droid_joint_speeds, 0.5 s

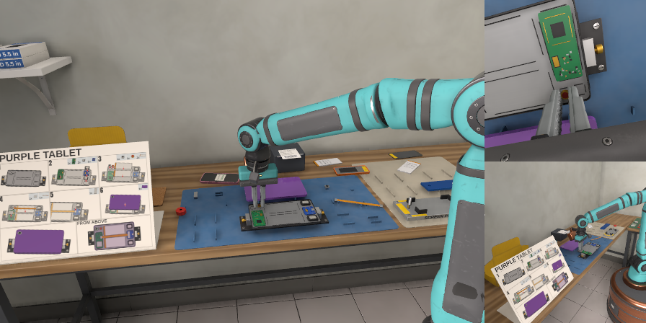R joints -39 -1 113 0 68 44, 494 351 44, 0 0 -100, 8 100 0, 11. Base. Camera -385 520 614, 89 -13 -43, -16 -99 -5

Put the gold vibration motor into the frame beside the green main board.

[0.00, 0.00, 0.00, 0.00, 0.01, 0.00, 0.77, 0.000, 0.000, 0.000]
